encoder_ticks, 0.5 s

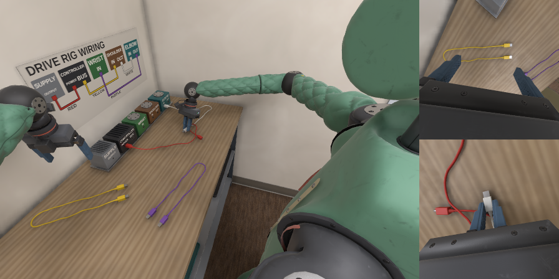R joints 75 49 -83 94 96 -74 -57, 821 -235 840, -5 34 -94, 99 14 0, 15. L joints 86 58 -75 110 90 -91 9, 757 300 1053, 13 -12 -98, -68 -74 0, 110. Torso joints 631. Base. Camera 137 334 1485, 52 -57 -64, -74 -67 0
2899,2608,1102,3116,3142,1208,1405,15,3021,2712,1195,3298,3069,1012,2145,110,631,0,0,2048

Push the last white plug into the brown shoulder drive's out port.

2952,2601,1112,3095,3098,1230,1718,0,3022,2711,1195,3298,3069,1011,2145,110,631,0,0,2048
